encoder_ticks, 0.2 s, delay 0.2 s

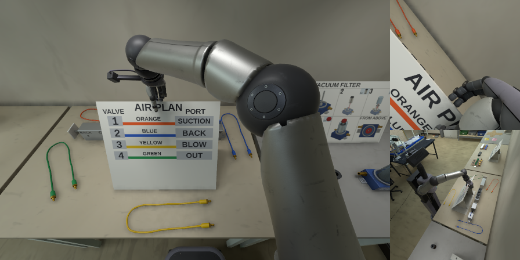R joints 133 -8 52 63 -52 -66 55, 537 129 1156, -22 0 -98, 98 1 -22, 39, tips 13 15 104, 20 66 105, 5 66 105, -8 34 55. Torso joints 823. Base. Head 0 49. Camera 129 0 1493, 66 0 -75, 0 -100 0
3565,1959,2641,2764,1460,1292,2679,39,13,15,104,20,66,105,5,66,105,-8,34,55,823,0,0,2048,2049,2602

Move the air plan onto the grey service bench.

3575,1967,2632,2817,1455,1324,2709,39,13,13,105,20,65,106,5,65,106,-8,34,56,822,0,0,2048,2050,2602
